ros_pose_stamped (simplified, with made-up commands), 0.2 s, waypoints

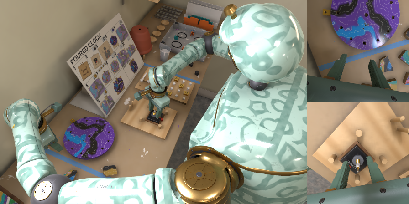R 376 -133 54, 0 0 -100, 94 -33 0, 40. L 570 231 95, -8 -24 -97, -95 32 0, 50. Base. Camera 79 463 867, 31 -59 -75, -84 -54 9
right_pose: {position: {x: 0.3760, y: -0.1332, z: 0.0539}, orientation: {x: 0.817, y: 0.577, z: -0.001, w: 0.002}}
right_gripper: {position: 0.0395}
left_pose: {position: {x: 0.5698, y: 0.2312, z: 0.0953}, orientation: {x: 0.577, y: -0.807, z: 0.074, w: 0.105}}
left_gripper: {position: 0.0500}
base: {forward: 0.0000, left: 0.0000, turn_left: 0.000}

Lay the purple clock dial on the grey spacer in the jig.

right_pose: {position: {x: 0.3778, y: -0.1318, z: 0.0830}, orientation: {x: 0.817, y: 0.577, z: -0.001, w: 0.002}}
left_pose: {position: {x: 0.5707, y: 0.2297, z: 0.0743}, orientation: {x: 0.577, y: -0.806, z: 0.075, w: 0.105}}
